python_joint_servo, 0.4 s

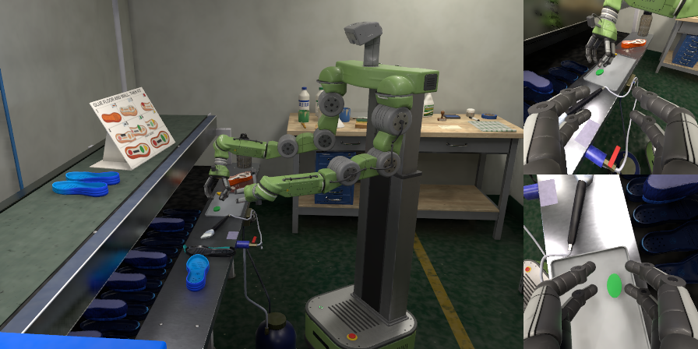R joints 31 8 57 33 64 -112 51, 591 -366 75, 31 35 -88, 74 -68 -1, 39, tips 18 -27 147, 18 27 147, -18 27 147, -18 -27 147. L joints -5 9 64 19 100 -111 38, 562 -76 181, -9 -90 -44, -100 10 0, 55, tips 19 36 147, 18 -36 147, -18 -36 146, -18 36 147. Torso joints 692. Base. Camera 1277 1479 869, -42 -84 -33, -89 45 -1
right.servo_j([0.537, 0.144, 0.987, 0.577, 1.116, -1.950, 0.883])
right.gripper.move(0.039)
right.move_thumb(0.018, -0.027, 0.147)
right.move_index(0.018, 0.027, 0.147)
right.move_middle(-0.018, 0.027, 0.147)
right.move_ring(-0.018, -0.027, 0.147)
left.servo_j([-0.095, 0.154, 1.120, 0.334, 1.748, -1.934, 0.657])
left.gripper.move(0.055)
left.move_thumb(0.019, 0.036, 0.147)
left.move_index(0.018, -0.036, 0.147)
left.move_middle(-0.018, -0.036, 0.146)
left.move_ring(-0.018, 0.036, 0.147)
torso.move(0.692)
base.move(0.000, 0.000, 0.000)

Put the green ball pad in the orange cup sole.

right.servo_j([0.537, 0.207, 0.854, 0.551, 1.058, -1.830, 0.779])
right.gripper.move(0.038)
left.move_index(0.018, -0.035, 0.147)
left.move_middle(-0.018, -0.035, 0.146)
